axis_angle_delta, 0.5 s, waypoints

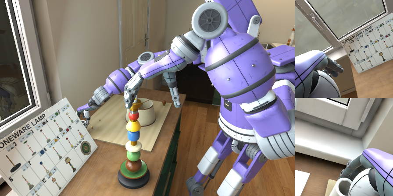R 660 -381 67, 19 15 -97, 65 -76 0, 32, tips 15 23 124, 24 69 126, 6 70 125, -10 41 59. L 493 230 482, 0 0 -100, -91 42 0, 96, tips 15 12 123, 21 -106 124, 4 -106 125, -13 -107 122. Base. Camera 675 669 722, -31 -84 -44, -94 34 3

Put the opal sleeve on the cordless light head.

right position: -0.8 1.6 10.1; rotation: 0.18 0.17 0.97 1.8; gripper: 1.7; thumb: 0.1 1.1 -0.2; index: -0.1 -0.6 -0.2; middle: 0.0 -0.5 -0.1; ring: 0.0 0.2 -0.4
left position: 0.0 0.0 0.0
